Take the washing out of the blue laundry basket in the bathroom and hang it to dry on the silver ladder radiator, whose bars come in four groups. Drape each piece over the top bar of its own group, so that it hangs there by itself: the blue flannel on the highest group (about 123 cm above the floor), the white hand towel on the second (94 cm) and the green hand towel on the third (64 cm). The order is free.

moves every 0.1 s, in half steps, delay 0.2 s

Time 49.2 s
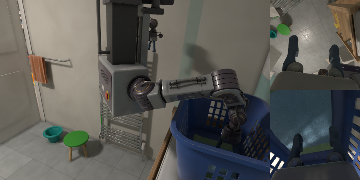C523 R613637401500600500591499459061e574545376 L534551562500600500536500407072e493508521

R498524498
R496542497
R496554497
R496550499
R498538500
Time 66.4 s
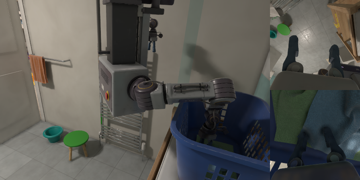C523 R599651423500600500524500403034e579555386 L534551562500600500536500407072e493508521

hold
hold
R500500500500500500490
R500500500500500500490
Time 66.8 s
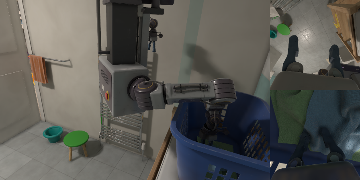C523 R599651421500600500524500403026e579555385 L534551562500600500536500407072e493508521

R500500500500500500497
R500500500500500500505
hold
hold
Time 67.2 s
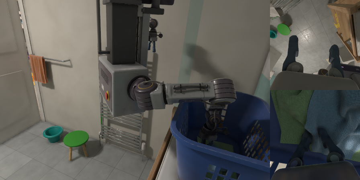C523 R599651421500600500524500403017e579555385 L534551562500600500536500407072e493508521

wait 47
R500498500
hold
R500498500
R500498500
R500496500
hold
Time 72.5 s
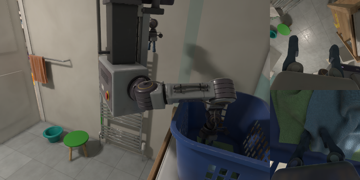C523 R599650421500600500524500403021e579555384 L534551562500600500536500407072e493508521

hold
hold
hold
hold
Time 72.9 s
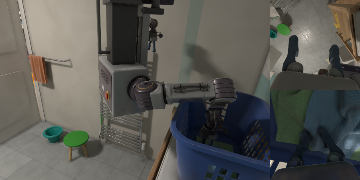C523 R599650421500600500524500403021e579555384 L534551562500600500536500407072e493508521

R500490500
R502478500500498500515
R507470505500488500500
R513470510500476500500
R518478517500466500500
R522486517500460500500
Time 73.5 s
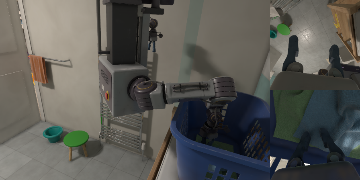C523 R600647422500600500526500403021e578553384 L534551562500600500536500407072e493508521

R524494519500456500500
R524496517500456500500
R524496519500456500500
R524496517500458500500
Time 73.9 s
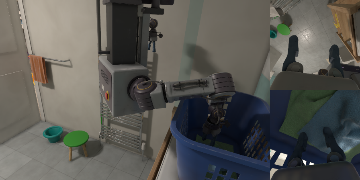C523 R603644424500600500544500410036e578551388 L534551562500600500536500407072e493508521

R524496519500458500500
R524496517500456500500
R524496519500456500500
R524496517500458498500
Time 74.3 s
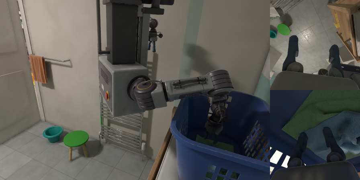C523 R607643428500600500569500427036e579550393 L534551562500600500536500407072e493508521

R520496517500464498500
R517498512500470500500
R509498507500482500500
hold
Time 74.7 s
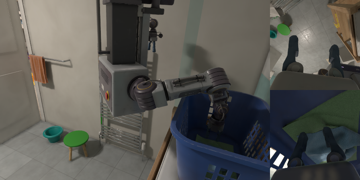C523 R611643431500600500585500447036e579550398 L534551562500600500536500407072e493508521

hold
hold
R502508500
R502518500500502500500
